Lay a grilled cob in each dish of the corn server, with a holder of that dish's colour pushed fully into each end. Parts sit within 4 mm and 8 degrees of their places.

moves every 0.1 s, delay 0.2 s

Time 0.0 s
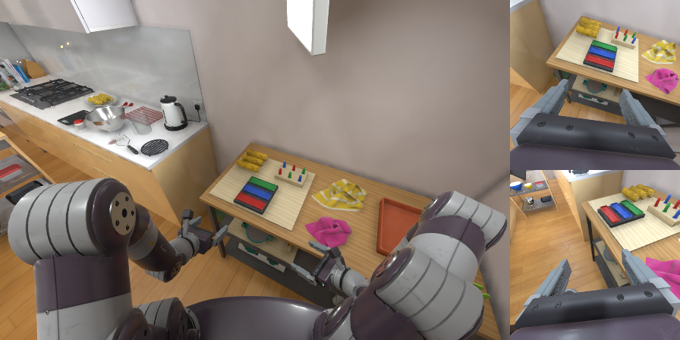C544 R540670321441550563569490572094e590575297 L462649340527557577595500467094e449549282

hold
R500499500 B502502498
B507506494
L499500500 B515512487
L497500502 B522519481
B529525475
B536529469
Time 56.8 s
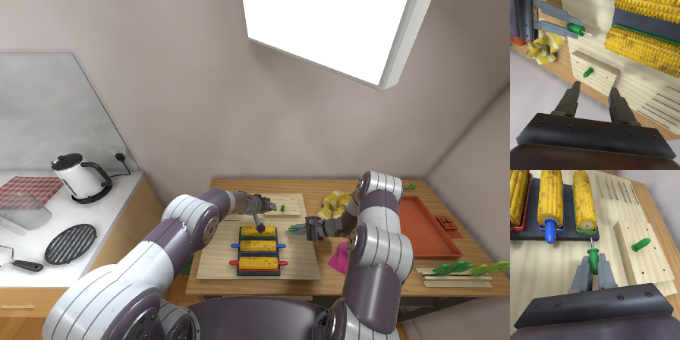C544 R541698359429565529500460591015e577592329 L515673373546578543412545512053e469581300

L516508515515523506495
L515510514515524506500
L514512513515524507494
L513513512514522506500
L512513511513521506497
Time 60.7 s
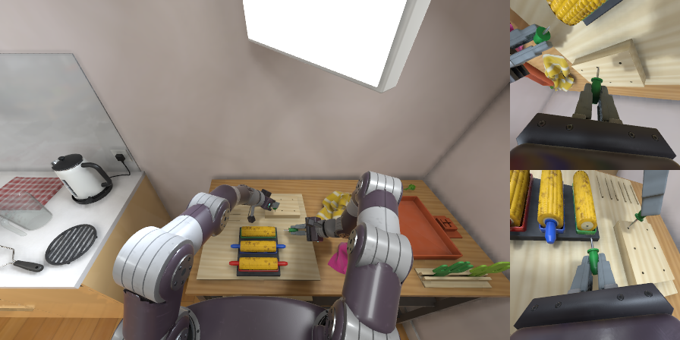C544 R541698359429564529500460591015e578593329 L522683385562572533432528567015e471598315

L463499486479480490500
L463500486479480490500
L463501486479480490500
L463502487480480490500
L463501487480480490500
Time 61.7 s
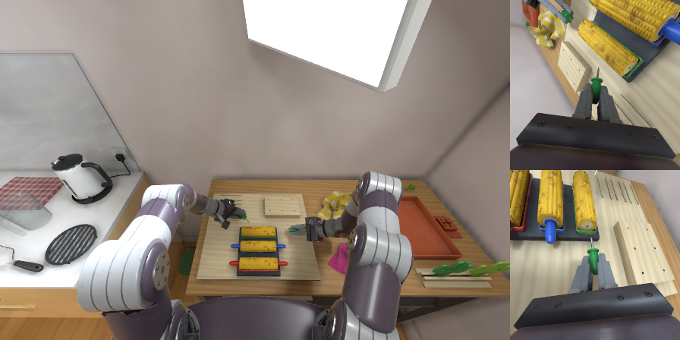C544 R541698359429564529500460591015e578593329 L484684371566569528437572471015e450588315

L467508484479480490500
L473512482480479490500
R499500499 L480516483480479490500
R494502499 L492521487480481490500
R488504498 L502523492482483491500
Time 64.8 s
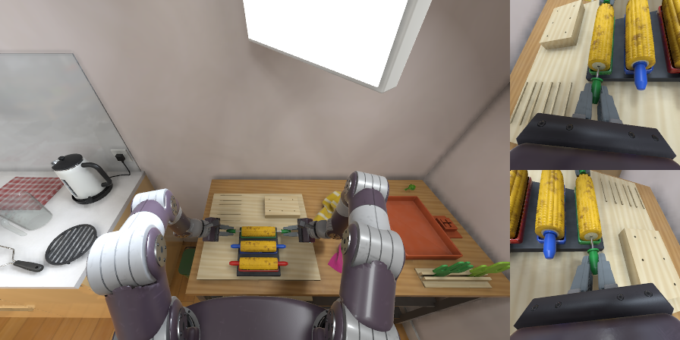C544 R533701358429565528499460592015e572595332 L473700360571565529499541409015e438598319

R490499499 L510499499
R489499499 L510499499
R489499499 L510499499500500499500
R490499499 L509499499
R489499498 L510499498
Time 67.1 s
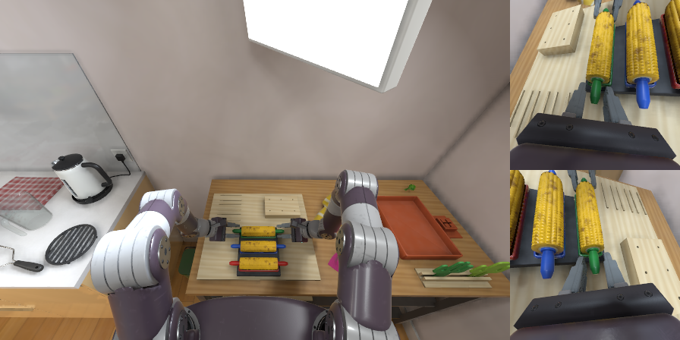C544 R526701359429565528499459591033e566595333 L480700360571565528500541409033e443598319

R513480494500502494505e501474487 L486481494500497506505
R519470491499504491500 L481471491500496509500
R523464489499505489511 L477463489500496511507
R524461488499505488500 L476460489500496512500
R523462488499504488504 L477462489499496512504
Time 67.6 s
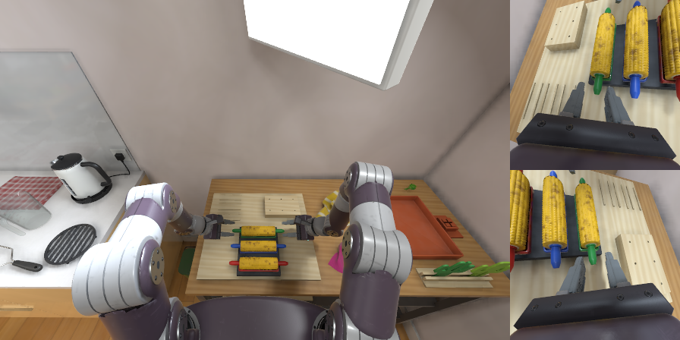C544 R533690356437572531499459591046e567583328 L473690358563571532500541409045e442587314

R518467490500504490500 L481468491499496510500
R514476493500503493500 L485476493499497508500
R508487496499501496500 L491486496
hold
hold
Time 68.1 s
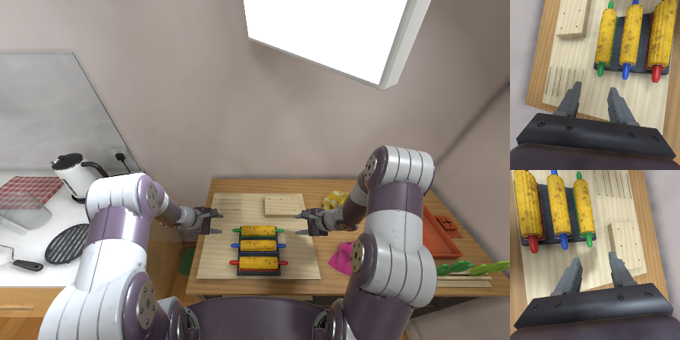C544 R543674352453581535499459591050e565561315 L463673354547581535499540409049e443566302

hold
hold
hold
hold
hold
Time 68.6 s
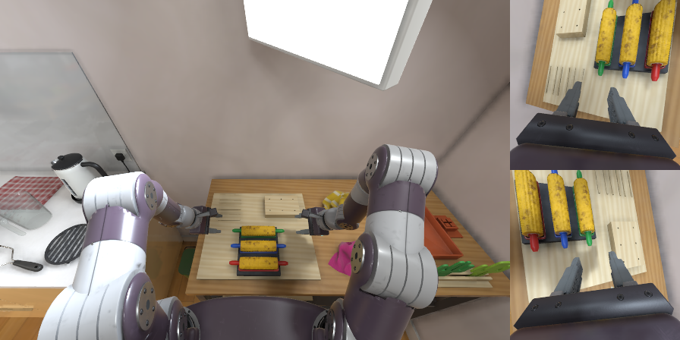C544 R543674352453581534498460592050e565560313 L463673353547581535499540408049e443565301

hold
hold
hold
hold
hold
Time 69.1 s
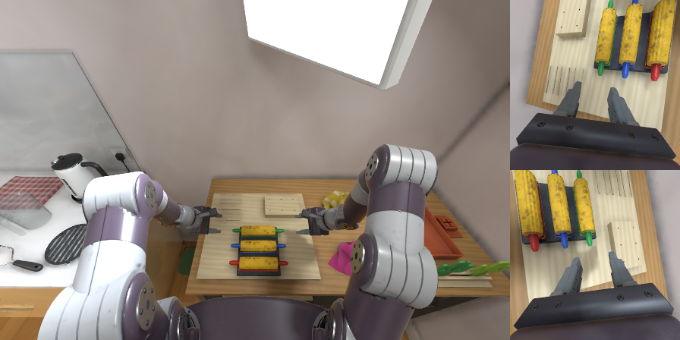C544 R543674352453581534498460592050e565560313 L463673353547581535499540408049e443565301

hold
hold
hold
hold
hold
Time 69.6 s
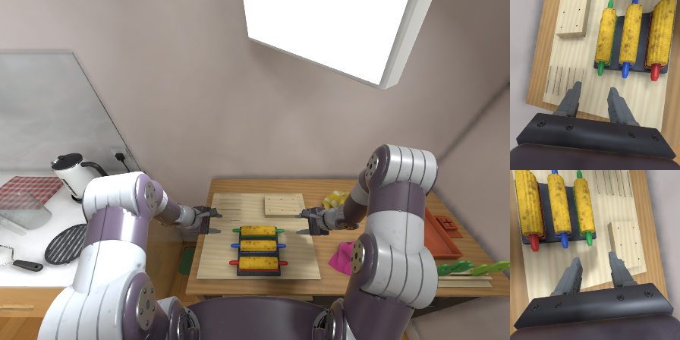C544 R543674352453581534498460592050e565560313 L463673353547581535499540408049e443565301

done
